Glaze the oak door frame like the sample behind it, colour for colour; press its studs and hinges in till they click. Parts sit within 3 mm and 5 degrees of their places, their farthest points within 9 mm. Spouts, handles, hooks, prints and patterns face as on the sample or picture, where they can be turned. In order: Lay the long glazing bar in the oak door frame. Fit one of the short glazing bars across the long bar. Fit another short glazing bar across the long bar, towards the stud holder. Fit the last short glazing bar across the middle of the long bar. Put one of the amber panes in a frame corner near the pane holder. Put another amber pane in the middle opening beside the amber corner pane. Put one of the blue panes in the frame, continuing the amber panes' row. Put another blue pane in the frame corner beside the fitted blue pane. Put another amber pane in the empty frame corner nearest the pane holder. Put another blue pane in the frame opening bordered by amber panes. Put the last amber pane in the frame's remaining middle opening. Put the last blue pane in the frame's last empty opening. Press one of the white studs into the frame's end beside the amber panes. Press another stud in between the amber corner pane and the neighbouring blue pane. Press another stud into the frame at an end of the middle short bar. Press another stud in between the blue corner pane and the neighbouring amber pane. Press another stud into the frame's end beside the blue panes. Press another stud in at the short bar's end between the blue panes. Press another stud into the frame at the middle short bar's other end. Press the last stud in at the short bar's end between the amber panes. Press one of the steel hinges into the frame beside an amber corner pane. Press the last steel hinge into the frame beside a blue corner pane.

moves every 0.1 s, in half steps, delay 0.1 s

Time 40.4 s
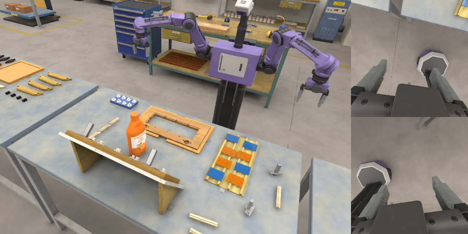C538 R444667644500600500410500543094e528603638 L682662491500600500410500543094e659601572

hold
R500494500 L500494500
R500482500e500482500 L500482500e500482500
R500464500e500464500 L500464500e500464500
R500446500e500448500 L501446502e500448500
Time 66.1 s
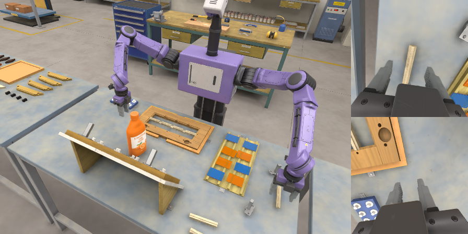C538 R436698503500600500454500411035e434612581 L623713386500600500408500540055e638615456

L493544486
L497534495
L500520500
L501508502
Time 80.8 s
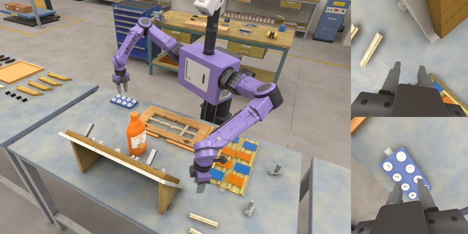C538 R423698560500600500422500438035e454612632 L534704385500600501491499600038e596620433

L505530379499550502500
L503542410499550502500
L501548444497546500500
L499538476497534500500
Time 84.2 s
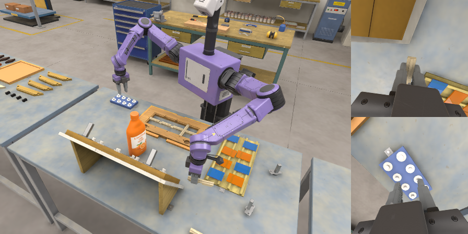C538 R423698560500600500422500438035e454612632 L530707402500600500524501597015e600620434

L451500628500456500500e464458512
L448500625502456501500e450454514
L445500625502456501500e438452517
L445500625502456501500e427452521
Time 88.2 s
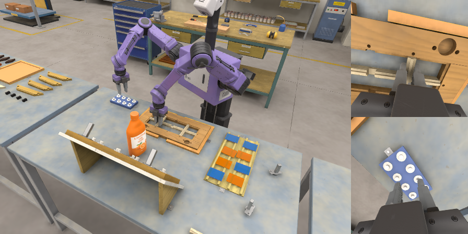C538 R423698560500600500422500438035e454612632 L484718507501600499411502546015e533598483

L497504503e486520502
L497506503501500506500e500508484
L499508502503500515500e508496483
L499514502505500522500e510488490
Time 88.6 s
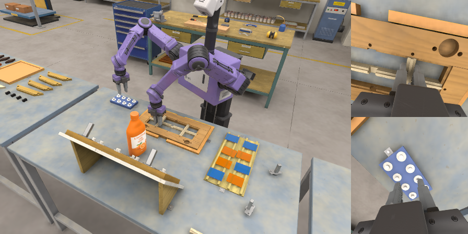C538 R423698560500600500422500438035e454612632 L484719507507600496411508546015e530602484

L500516500505500522500
L502514501504500511500
L502510501502500501500
L502510501498500496500
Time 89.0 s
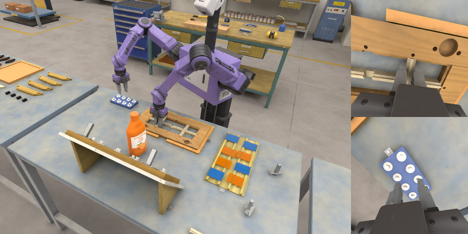C538 R423698560500600500422500438035e454612632 L484720507497600499411498546015e532600481

L502508501
hold
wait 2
L500504500
L500502500499500502519
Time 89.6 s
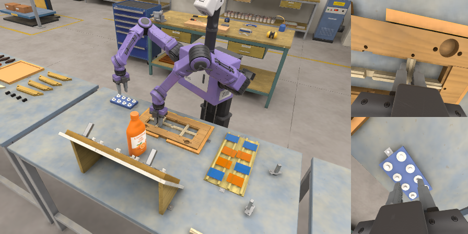C538 R423698560500600500422500438035e454612632 L484720507499600499411500546015e532601481

L500500500
hold
hold
L501494498
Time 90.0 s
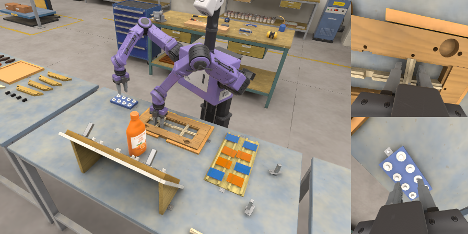C538 R423698560500600500422500438035e454612632 L484721507499600499411500546034e532601482

L501476498
L500450500
L500422500500502500500
L504406495e550458476
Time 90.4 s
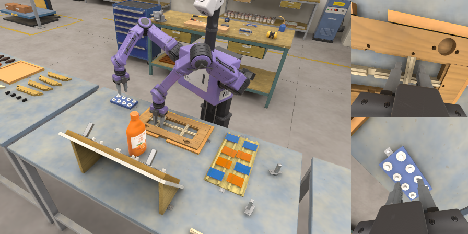C538 R423698560500600500422500438035e454612632 L484717507499600499411499546034e533598481

L518404471
L535416441501502498500
L550442412
L562470394501502498500e582482430
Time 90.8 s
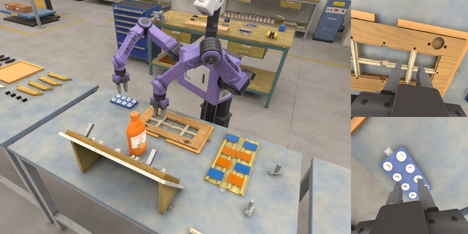C538 R423698561500600500422500438035e454612632 L487701503498600498411499547034e544591476

L567490385500502497500e582492427
L570498381500504497500e583500428
L568502380e584504434
L570502381e587508439
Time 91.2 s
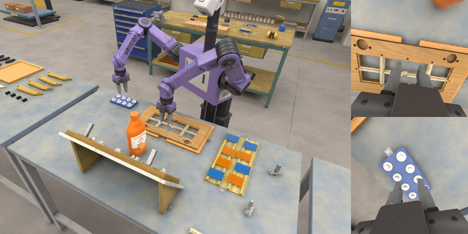C538 R423698560500600500422500438035e454612632 L497697484499600499412499548034e558588464

L570502381e589514443
L571502380500502500500
L571504380
L569502379500504497500e591526460
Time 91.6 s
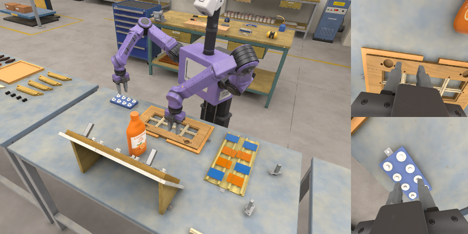C538 R423698560500600500422500438035e454612632 L508697464499600500413499549034e574590454

L568502380e587530465
L568502380e585534468
L569502379498502499500
L570502381
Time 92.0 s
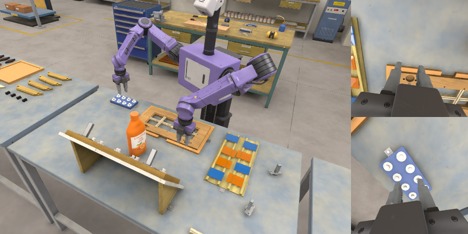C538 R423698560500600500422500438035e454612632 L520697444499600500414499550034e590595447

L560502400498502499500
L547502420e543528488
L529502451500502497500e525520492
hold
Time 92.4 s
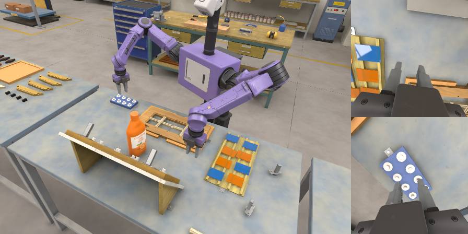C538 R423698560500600500422500438035e454612632 L530697427499600500414499552034e601600444

hold
L501500498
hold
hold
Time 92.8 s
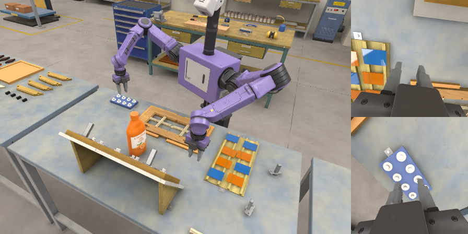C538 R423698560500600500422500438035e454612632 L532698424500600500415500552034e602602444

B504500505
B514500518
L500502497 B528501536
R495504491 B540502552
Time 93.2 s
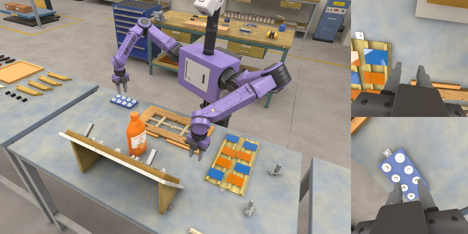C538 R422697557500600500423499436035e451612629 L533697423500600500414500550034e603602443

L497508489 B548503562
R497502489 B550503564
B546502558
B537502547
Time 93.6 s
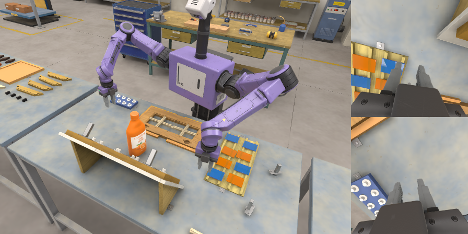C538 R410698519500600500435500424035e427612595 L543698405501600500406500535034e609602439

B524501532
R503498510 B510500513
L500496507498500501500
L498494508
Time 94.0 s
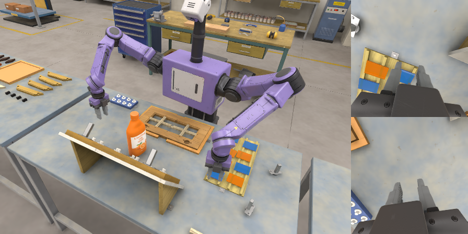C538 R407698496500600501443501418035e416612574 L551698396500600501403500526034e612602437

hold
R499500498
hold
hold
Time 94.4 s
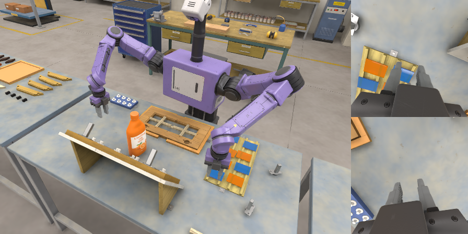C538 R407698498500600500442500418035e417612576 L550697398500600500403500526034e612602437

hold
hold
hold
hold
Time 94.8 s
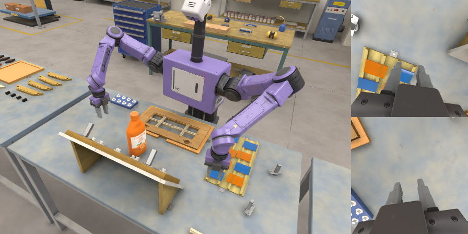C538 R407698498500600500442500418035e417612576 L550697398500600500403500526034e612602437

L499502496500498500504
L498502487500484500500
L494504475500470500500
L491508455500460500500
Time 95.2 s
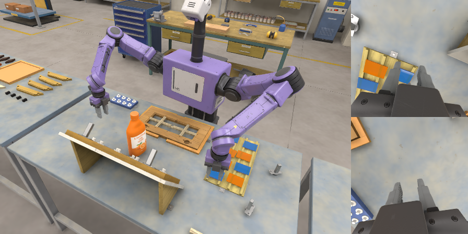C538 R407698498500600500442500418035e416612576 L550698397500600500403500524038e612602436

L488512438500456500500
L485514425500454500500e452512470
L485514423500454500500
L485514423500454500500
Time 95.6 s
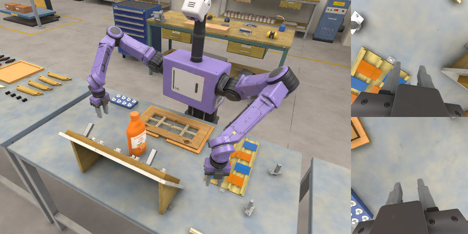C538 R407698498500600500442500418035e417612576 L548699388500600500400500499038e604601433

L485512425498456501500
L485512425498456501500
L483512424498454501500
L485514423498454501500
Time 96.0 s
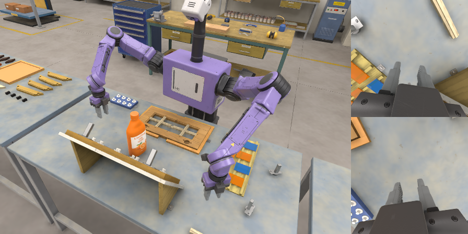C538 R407698498500600500442500418035e417612576 L545702375500600501404500472038e595605428

L485514423498454501500e447538473
L485514425499454498500e447546473
L485514425499454498500
L485516425499456498500
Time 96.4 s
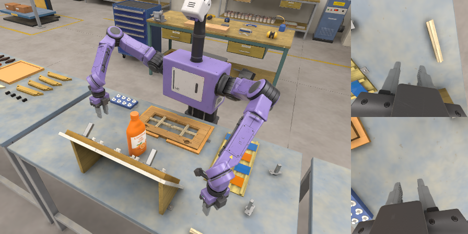C538 R407698498500600500442500418035e417612576 L543704362500600501415500447038e585611423

L486518424498456501500
L486524427498454501500
L488532433498454501500
L491538455498454501500
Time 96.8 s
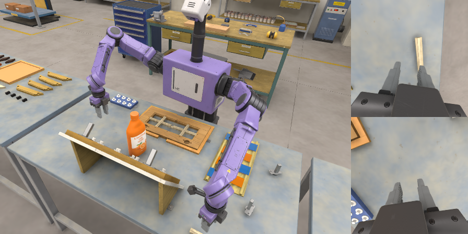C538 R407698498500600500442500418035e417612576 L540707349500600501432501427038e575622419

L496538476497458500500
L500526493499470498500
hold
L502502499500494500500
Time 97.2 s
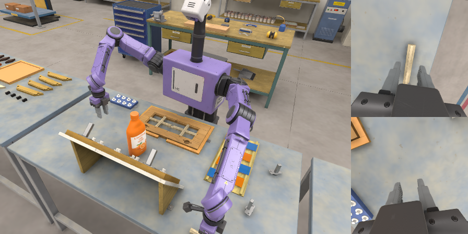C538 R407698498500600500442500418035e417612576 L539713343500600500452500412038e569633417

hold
hold
hold
L508512497
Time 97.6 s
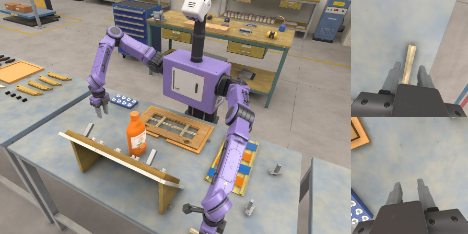C538 R407698498500600500442500418035e417612576 L539714343500600500455500411038e568633417

L515524494
L521536492
L520536491
L515528494
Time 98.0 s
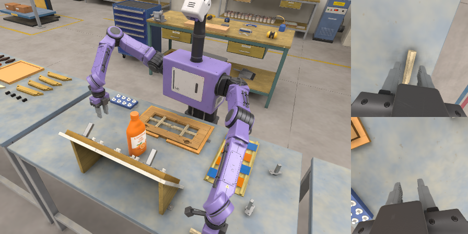C538 R407698498500600500442500418035e417612576 L541718342500600500454500411038e569636417

L508518497
L502508499
hold
hold
